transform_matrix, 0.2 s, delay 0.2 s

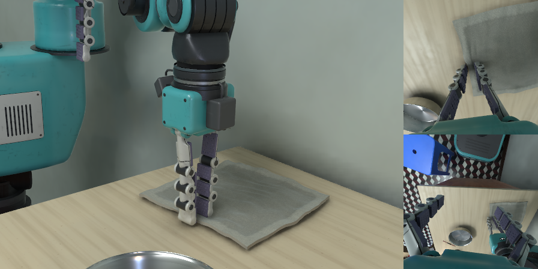R 468 -4 194, 0 0 -100, 0 100 0, 116. L 625 152 22, 0 0 -100, -28 96 0, 19. Camera 1135 -162 322, -80 50 -32, 52 85 3
right matrix: -1.000 -0.001 -0.002 0.468 -0.001 1.000 -0.001 -0.004 0.002 -0.001 -1.000 0.194; gripper: 0.116
left matrix: -0.961 -0.278 0.002 0.625 -0.278 0.961 0.003 0.152 -0.003 0.003 -1.000 0.022; gripper: 0.019

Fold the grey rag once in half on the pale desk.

right matrix: -1.000 -0.001 -0.001 0.469 -0.001 1.000 0.000 -0.004 0.001 0.000 -1.000 0.193
left matrix: -0.961 -0.278 0.002 0.623 -0.278 0.961 -0.002 0.161 -0.001 -0.002 -1.000 0.020; gripper: 0.006
